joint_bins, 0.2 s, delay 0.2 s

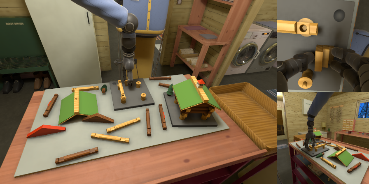R joints 100 23 -123 125 -61 -7 -10, 543 -65 65, -2 -1 -100, -96 -29 3, 34, tips 0 -29 177, 15 27 178, -15 27 178. Torso joints 817. Base. Camera 1296 -7 617, -76 1 -65, -2 100 5

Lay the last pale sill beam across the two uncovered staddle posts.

136 129 129 132 128 134 131 57 128 128 128 128 129 128 128 130 128 127 128 128 128
